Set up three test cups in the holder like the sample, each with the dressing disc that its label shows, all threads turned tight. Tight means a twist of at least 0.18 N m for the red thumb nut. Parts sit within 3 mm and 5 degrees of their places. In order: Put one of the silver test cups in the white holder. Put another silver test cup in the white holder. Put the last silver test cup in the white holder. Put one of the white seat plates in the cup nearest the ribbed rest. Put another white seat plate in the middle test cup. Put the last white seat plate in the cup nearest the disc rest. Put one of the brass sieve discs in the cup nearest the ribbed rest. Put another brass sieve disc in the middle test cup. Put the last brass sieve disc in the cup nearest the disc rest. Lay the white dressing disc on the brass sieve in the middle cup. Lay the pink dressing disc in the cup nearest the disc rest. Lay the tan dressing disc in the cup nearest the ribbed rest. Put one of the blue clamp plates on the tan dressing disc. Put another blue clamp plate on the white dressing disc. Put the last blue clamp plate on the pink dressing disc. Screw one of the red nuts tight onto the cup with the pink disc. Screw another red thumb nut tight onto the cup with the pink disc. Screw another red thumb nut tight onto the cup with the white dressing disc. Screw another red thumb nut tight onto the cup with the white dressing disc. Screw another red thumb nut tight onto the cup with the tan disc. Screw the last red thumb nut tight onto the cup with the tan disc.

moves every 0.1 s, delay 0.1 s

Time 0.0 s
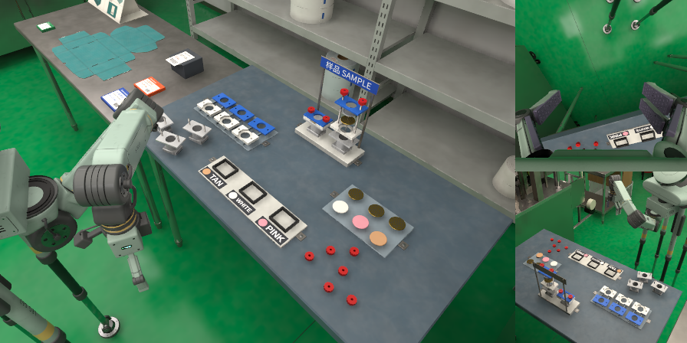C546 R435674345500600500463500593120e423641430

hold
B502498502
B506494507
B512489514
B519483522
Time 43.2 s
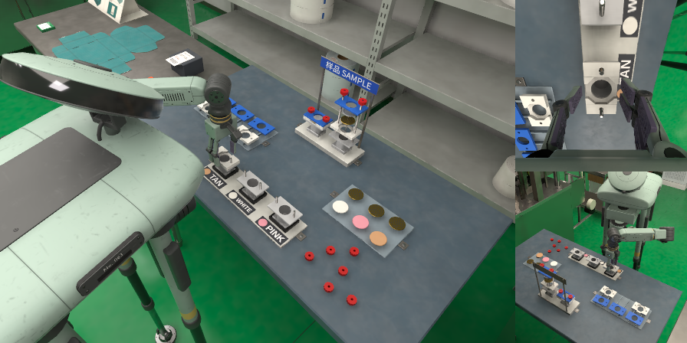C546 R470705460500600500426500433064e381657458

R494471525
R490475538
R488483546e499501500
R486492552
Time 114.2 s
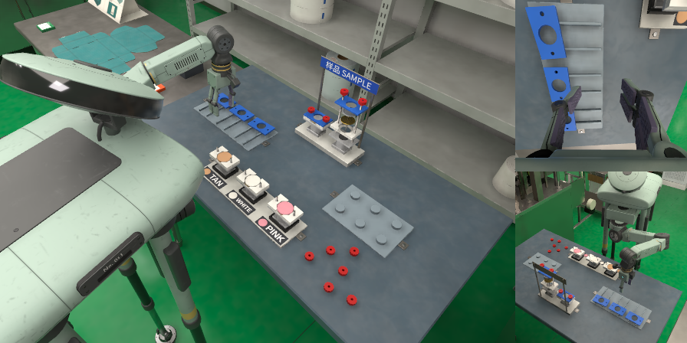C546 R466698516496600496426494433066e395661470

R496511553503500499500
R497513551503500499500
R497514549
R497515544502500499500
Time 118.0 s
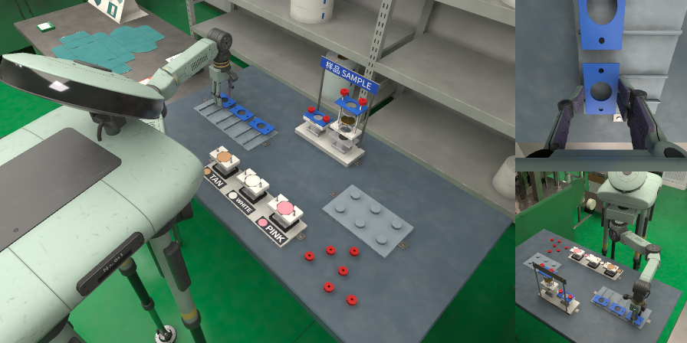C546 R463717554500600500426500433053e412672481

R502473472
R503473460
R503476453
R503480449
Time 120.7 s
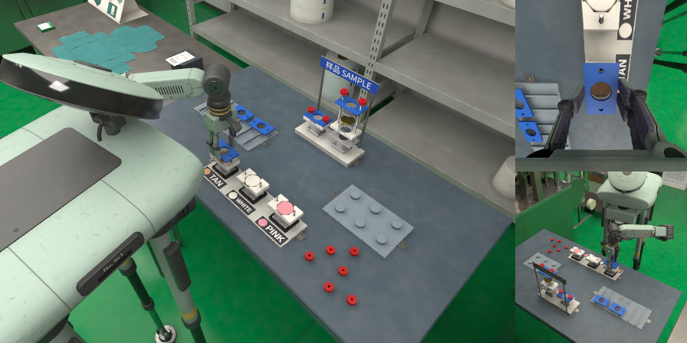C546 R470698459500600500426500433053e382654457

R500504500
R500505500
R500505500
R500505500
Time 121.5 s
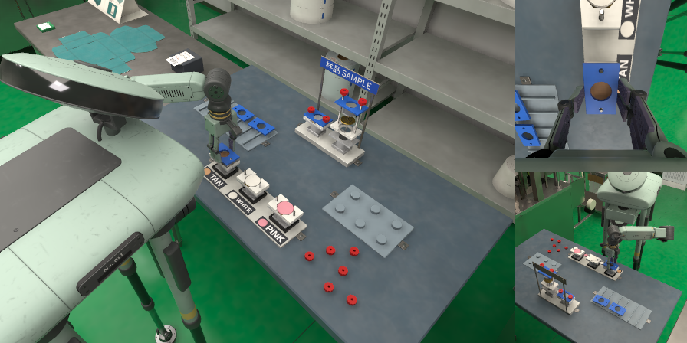C546 R470702459500600500426500433053e381656457

R500504500
R500504500
R500503500
hold
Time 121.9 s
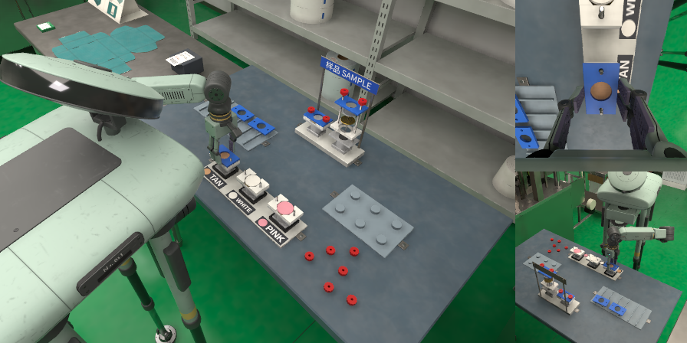C546 R470704459500600500426500433053e381657458

R500500500500500500510
hold
hold
hold
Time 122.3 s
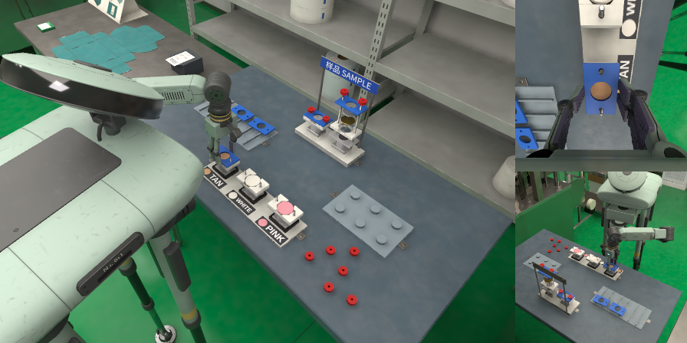C546 R470704459500600500426500433057e381657458

hold
hold
R500494501
R500487503
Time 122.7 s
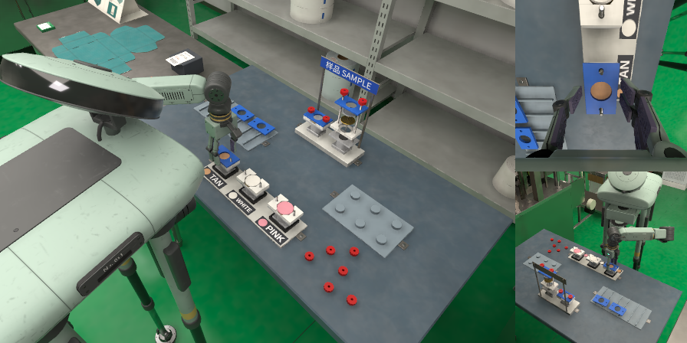C546 R470704460500600500426500433063e381657458

R501478510500500500503
R503473519
R505476533
R507484543e513494508
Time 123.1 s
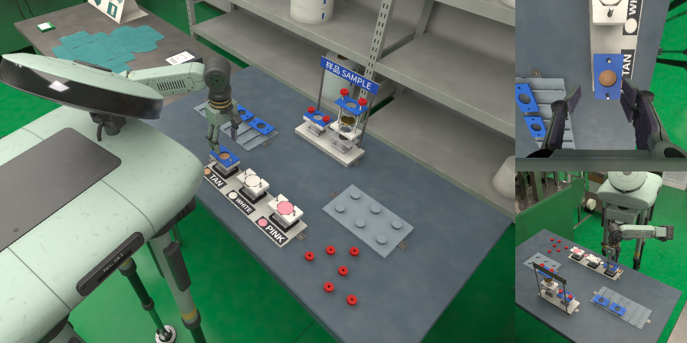C546 R471694466500600500426500433066e383654458

R507493549
R508499550
R508505552501499500500
R507509551
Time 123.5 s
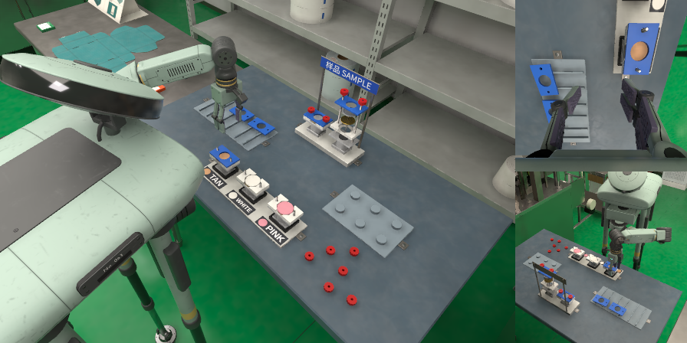C546 R474691486500600499426499433066e389654463

R507512551
R507514549
R508516549
R508518548
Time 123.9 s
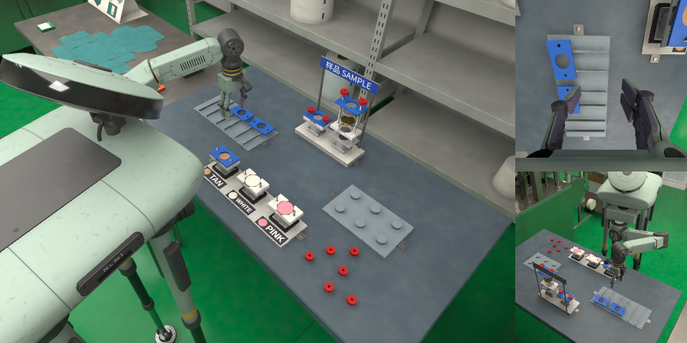C546 R477696508500600499426499432066e397657470

R507520546
R507521545
R506520538
R505519530
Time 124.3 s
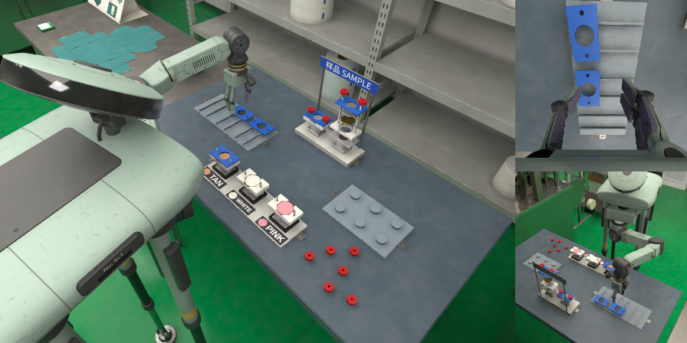C546 R480704527500600499426499432066e407662476

R503516519
R501512510
R500506504
hold
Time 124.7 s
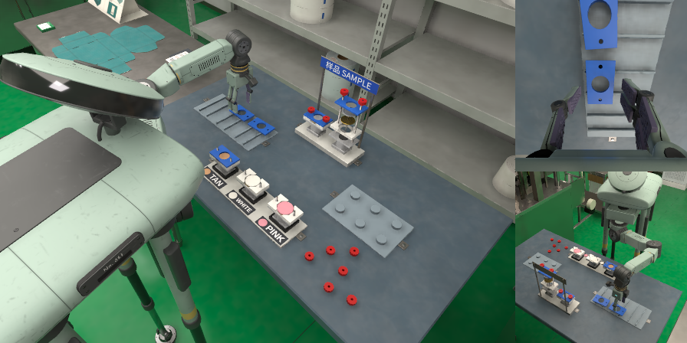C546 R481710534500600500427500432066e411666479

hold
hold
R501505500
R501509500
R501514500500501500500
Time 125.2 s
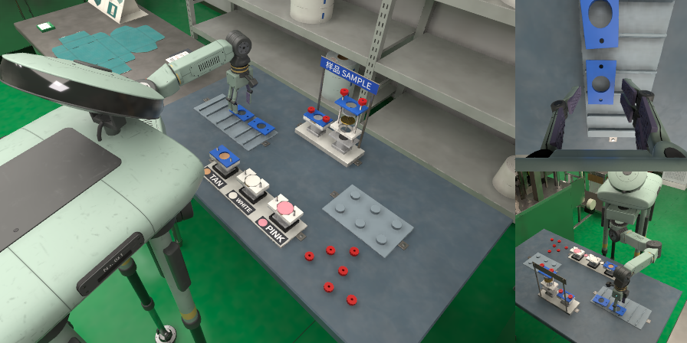C546 R481711534500600500426500432066e411667479

R500515500
R500513500
R500509500
R500505500
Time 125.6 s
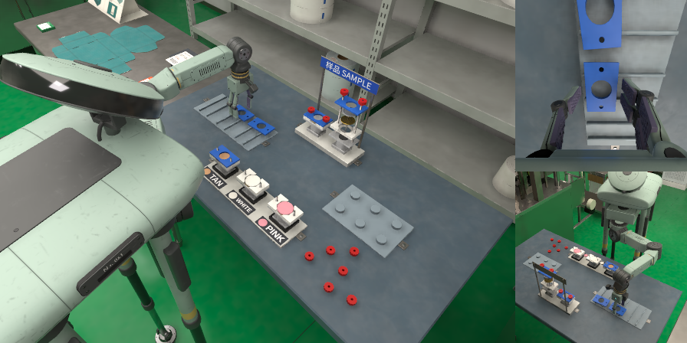C546 R481716534500600500426500433067e410669480

hold
hold
R500500500500500500481
hold
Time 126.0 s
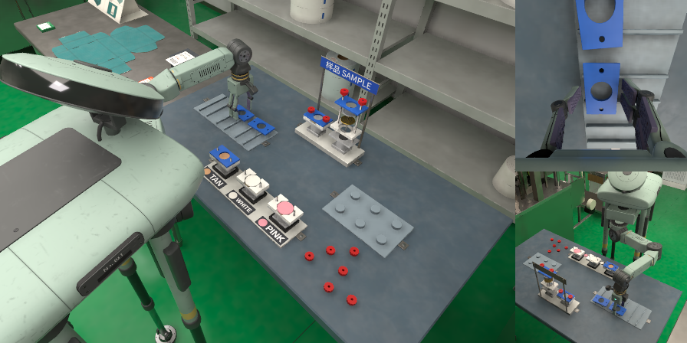C546 R481718534500600500426500433066e410670480

hold
hold
hold
hold
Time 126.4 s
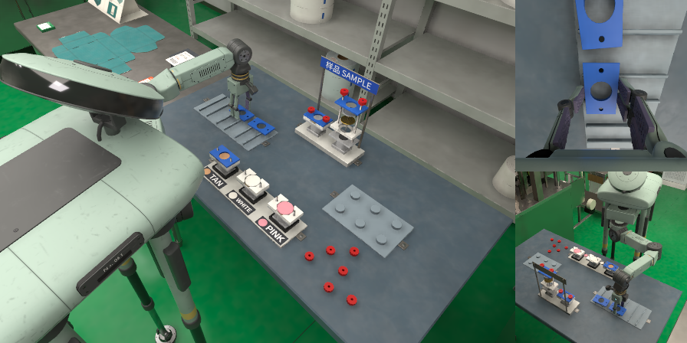C546 R481718534500600500426500433054e410670480

R500501500500500500492
hold
hold
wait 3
R500494500
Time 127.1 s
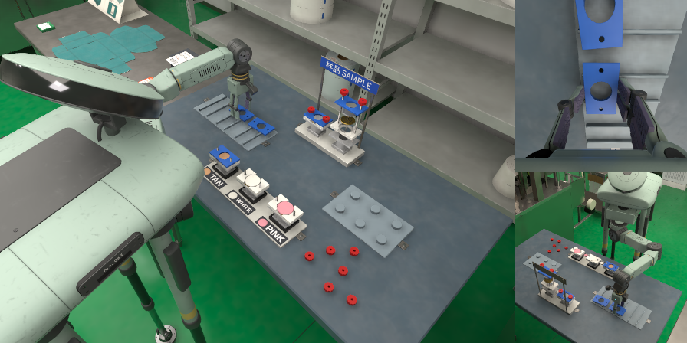C546 R481718534500600500426500433053e410670480

R500487498
R502476489
R503470479
R504469467
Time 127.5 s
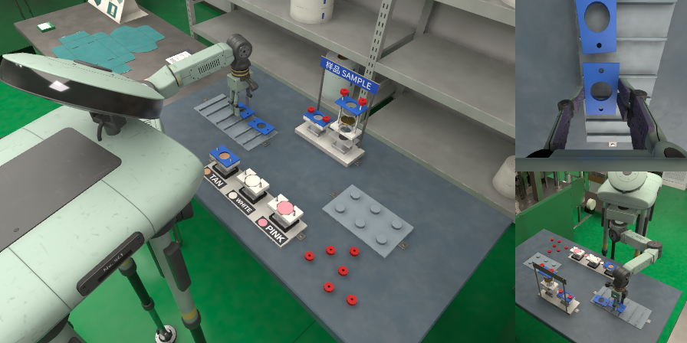C546 R482711531500600500426500433053e410667479

R504474458
R505478452
R506482450
R506486450
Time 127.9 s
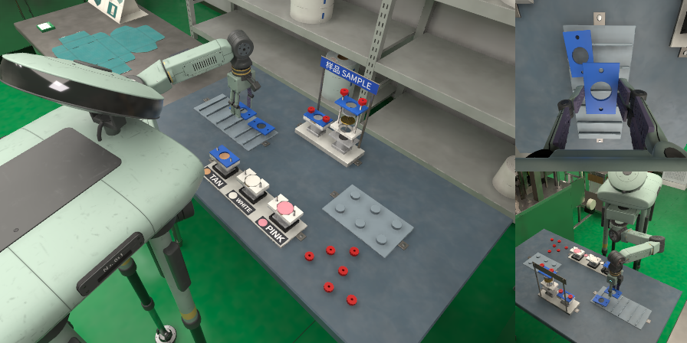C546 R484700513500600501426501433053e405660475

R507488448
R506490448
R507492448
R507493448e497487492
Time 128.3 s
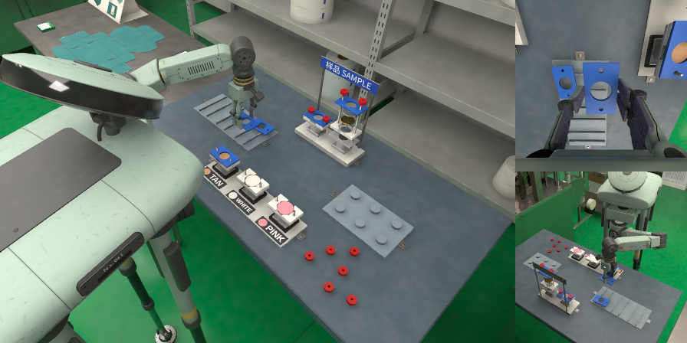C546 R487695491500600501426501433053e401656471

R507494447e499485492
R506495447
R506497447
R507499448e509502506
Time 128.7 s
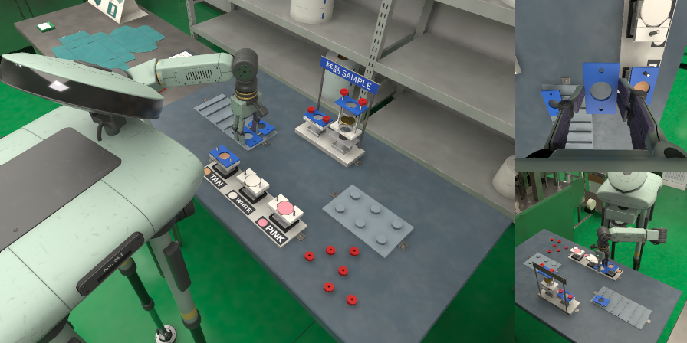C546 R489693469500600501426501433053e400650468

R507500448e514504509
R507502448e516498507
R507503449e521501510
R506506455e522503511
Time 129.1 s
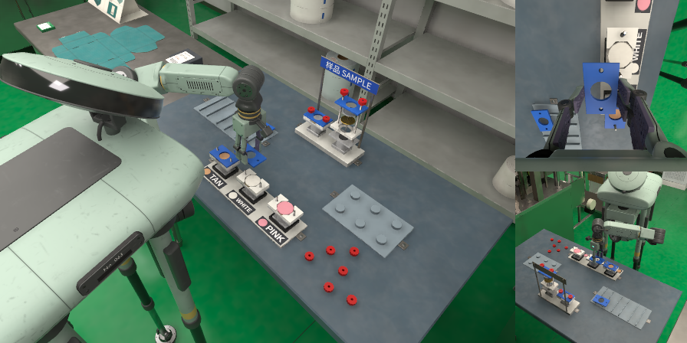C546 R492693447500600501426500433053e405649470

R504509465e521507511
R503510479e516510511
R502510490e511512509
R501506497e505508505
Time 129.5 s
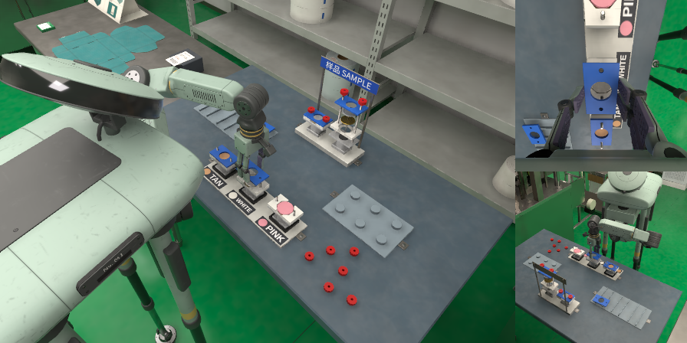C546 R493697434500600500426500433053e414651474

Re502504502
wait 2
R500500500
R500501499
hold
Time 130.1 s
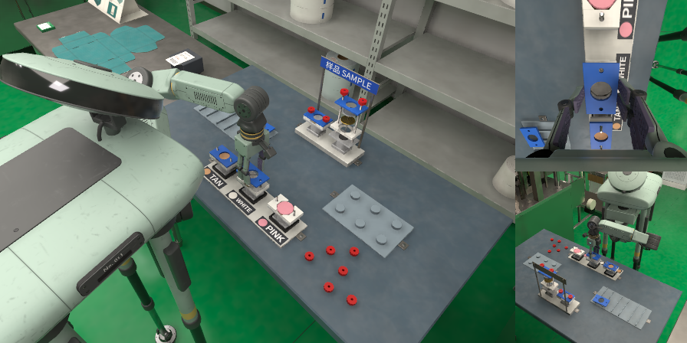C546 R494698434500600500426500433053e415653476

R500503500
R500504500
R500505500
R500504500
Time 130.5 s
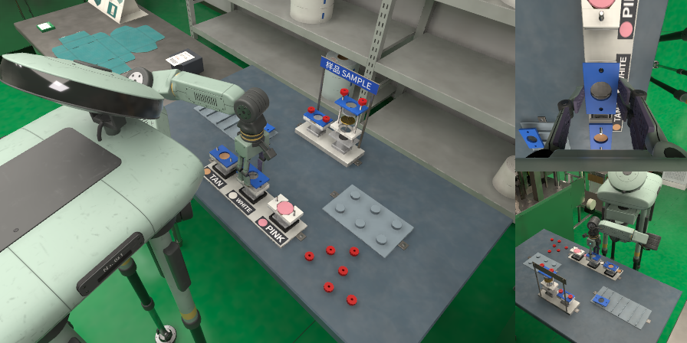C546 R494699434500600500426500433053e415653476

R500504500
R500504500
R500505500
R500505500
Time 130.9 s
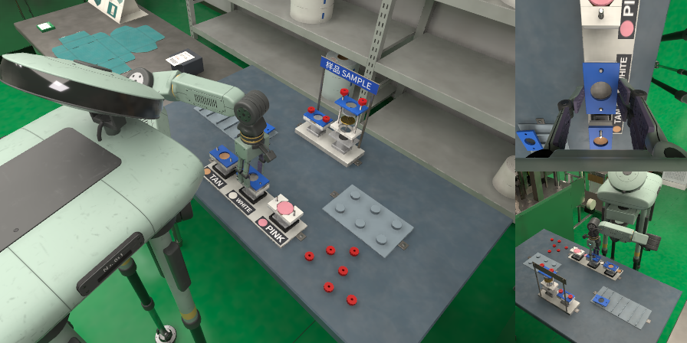C546 R494701434500600500426500433053e415654476

R500504500
R500504500
R500504500
hold
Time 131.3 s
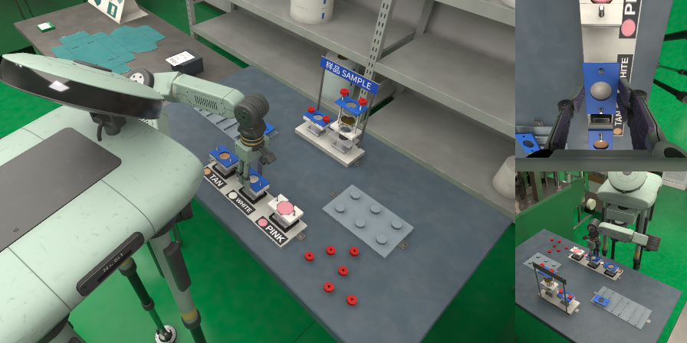C546 R494703434500600500426500433053e415655476

R500501500
R500500500500500500510
hold
hold
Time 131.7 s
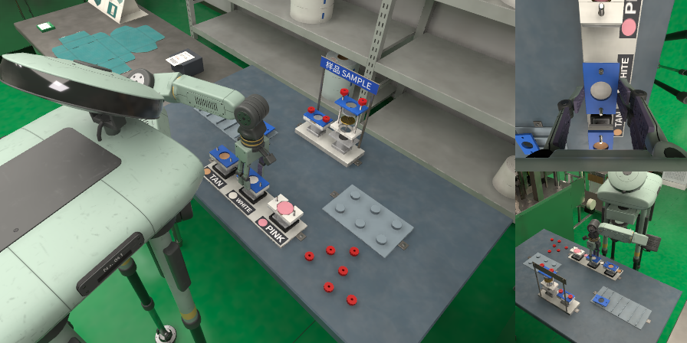C546 R494704434500600500426500433053e415655476

hold
hold
hold
R500494501
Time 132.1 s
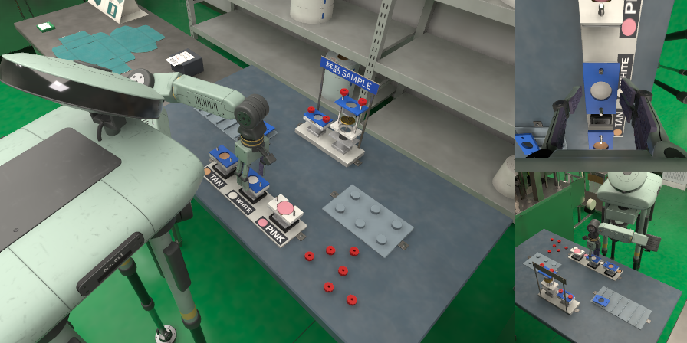C546 R494704434500600500426500433063e415655476

R500486503
R501477512500499500503
R502472523
R503476537500499500500
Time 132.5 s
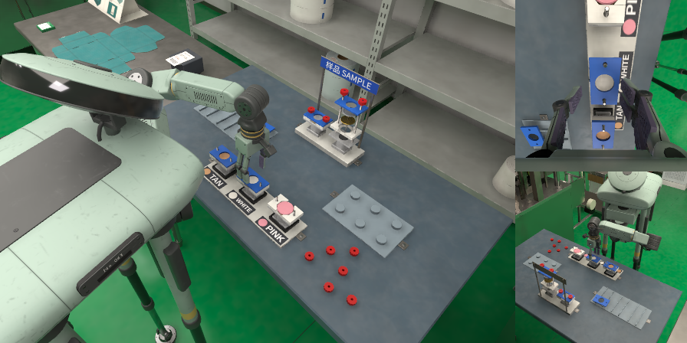C546 R494697437500600500426500432065e414654476

R504485546500499500500
R505494553
R504500554501499500500
R504505554501498500500e497508502
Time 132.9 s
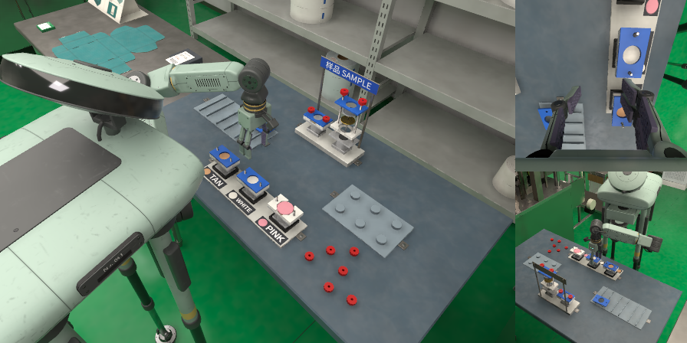C546 R496691457500600499427499432066e412657476

R505509554e495496497
R505512553501499500500e497495497
R505513553501499500500
R505516552501498500500
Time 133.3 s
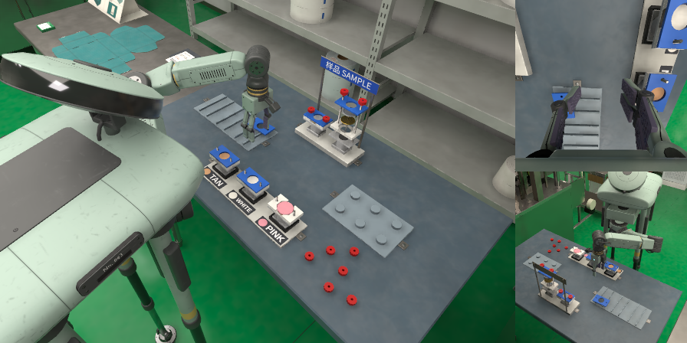C546 R497695479500600499429499430067e410658476

R505517551
R504519551
R504521548502499500500
R504521540
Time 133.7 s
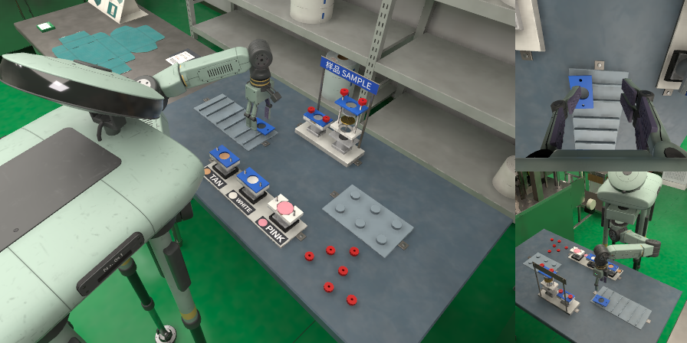C546 R499702501500600499430499429066e414663479

R504519533501499500500
R503515521
R501512511
R501507505
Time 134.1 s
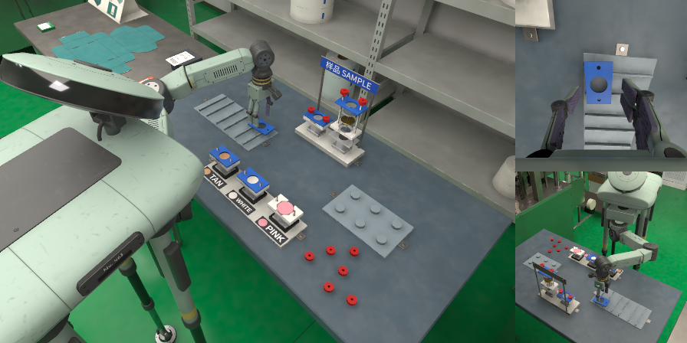C546 R500709513499600499431499428066e418667482

R501502501
hold
hold
R500504500
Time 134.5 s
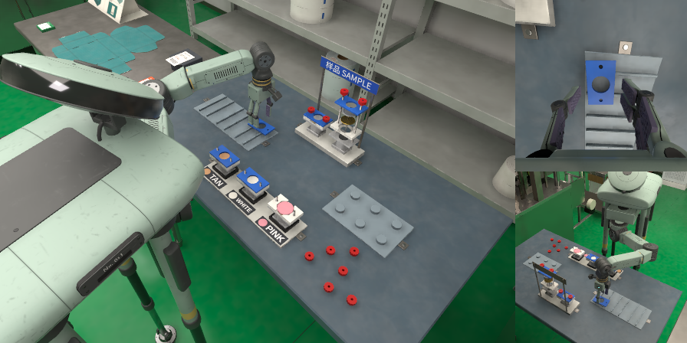C546 R500710514500600500431499428067e418668482

R500509500
R500513500
R500515500500499500500
R500513500
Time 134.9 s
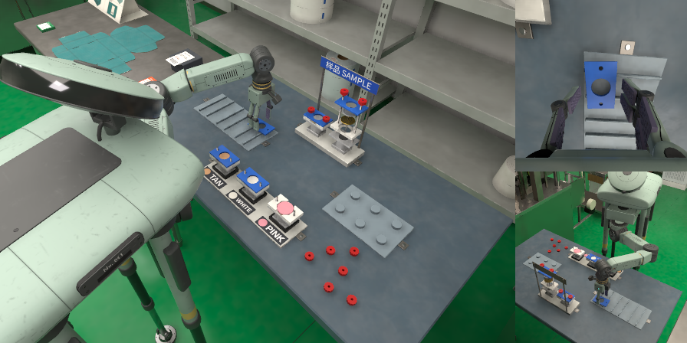C546 R500714514500600500431500428066e418670482

R500510500
hold
hold
R500500500500500499481
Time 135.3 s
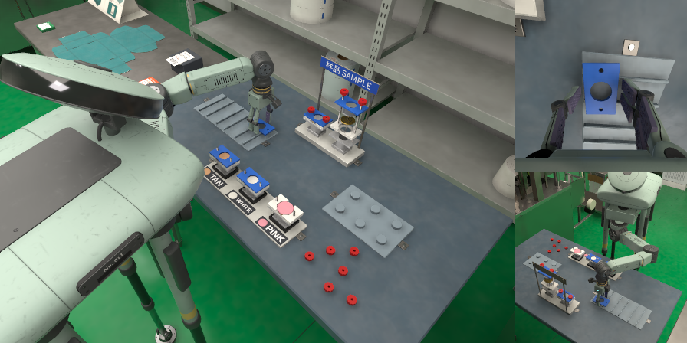C546 R500718514500600500431500427067e417672482

hold
hold
hold
hold
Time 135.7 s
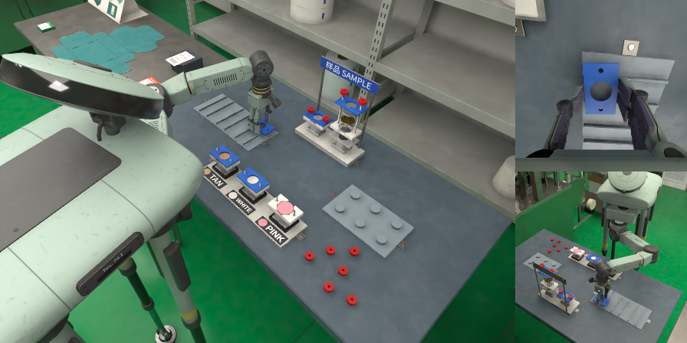C546 R500718514500600500431500427054e417672482

hold
hold
R500500500500500500493
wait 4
R500494500
R501486497
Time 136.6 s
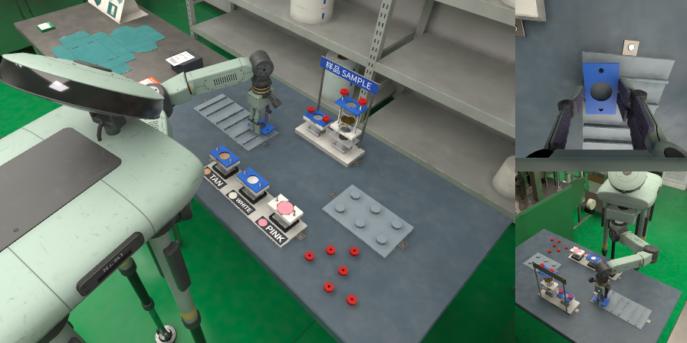C546 R500718514500600500431500427053e417672482

R503476486
R504471473500501501500
R506472461
R507476454500501500500
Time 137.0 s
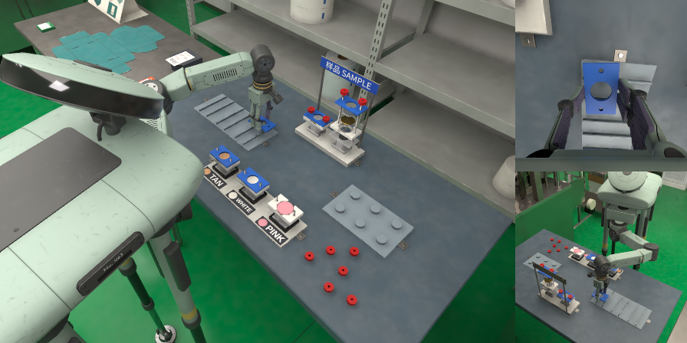C546 R501709508500600500431500428053e417667481

R508480449
R508482447499501500500
R509485447
R509487448499502500500
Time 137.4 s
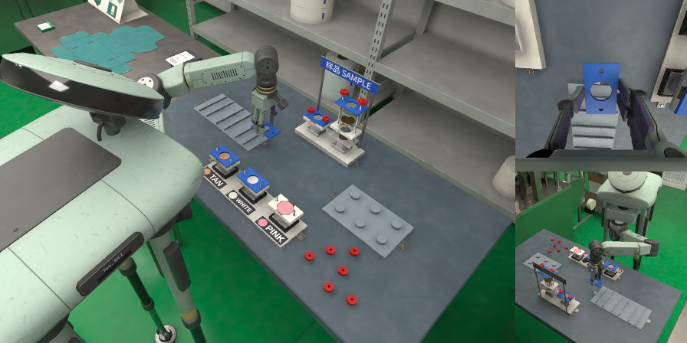C546 R505700487500600501430501429053e417661479

R509489446
R508490445
R509491445499501500500
R509492446
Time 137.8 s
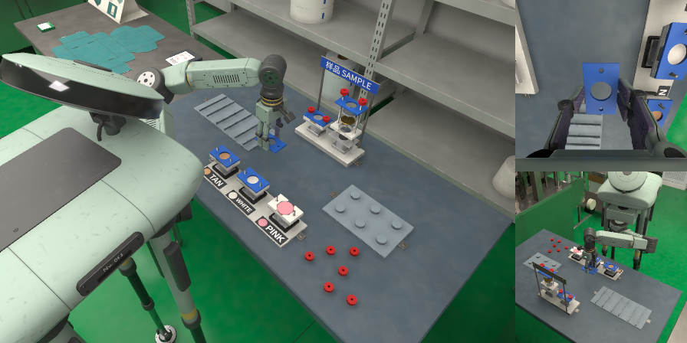C546 R508695464500600501429501430053e421655478

R509494446499501500500
R509495446499502500500e530497502
R509497445e535498502
R509499445e540499501
